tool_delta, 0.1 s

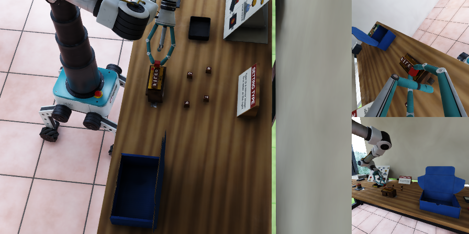R -49 1446 1050, -19 70 -69, -6 69 72, 46, tips 0 53 154, 15 7 200, -16 9 200. Base. Camera 1568, 1 87 49, 100 -2 0

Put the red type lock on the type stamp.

R500502504499500503485t500500500i494499499m506499499 B500500500
